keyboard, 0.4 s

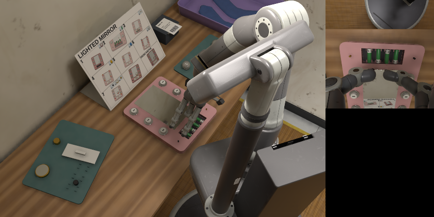R 130 1159 813, -4 100 -1, -62 -3 -78, 13, tips 0 -20 158, 30 123 159, 0 17 161, -30 120 160. Base. Camera 1270, 0 81 58, 100 0 0

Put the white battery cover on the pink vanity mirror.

> r12 ring 0 1 -1
